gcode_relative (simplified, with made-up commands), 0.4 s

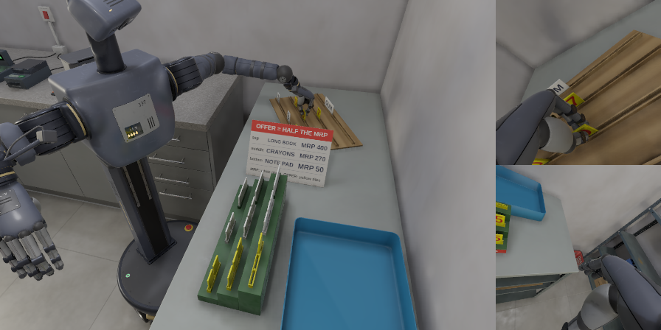R 369 -360 1155, 0 0 -100, 98 -17 0, 96, tips 15 -12 123, 21 106 124, 4 106 125, -13 107 122, -28 104 102. L 254 741 904, 1 1 -100, -61 -79 -2, 1, tips 15 -38 125, 24 -54 126, 7 -54 126, -10 -40 66, -21 -39 60. Base. Camera 884 -344 1641, -51 55 -66, 74 67 -1

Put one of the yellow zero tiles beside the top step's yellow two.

T2 G91 G1 X0.5 Y-1.7 Z30.4 A0.0 B0.0 C0.0 S0.0
T2 M100 (thumb) 2.0 -11.6 -5.0
T2 M100 (index) -1.9 4.3 -2.5
T2 M100 (middle) -0.8 5.8 -3.8
T2 M100 (ring) 0.1 -0.1 -4.0
T2 M100 (little) 0.8 -0.5 -3.9
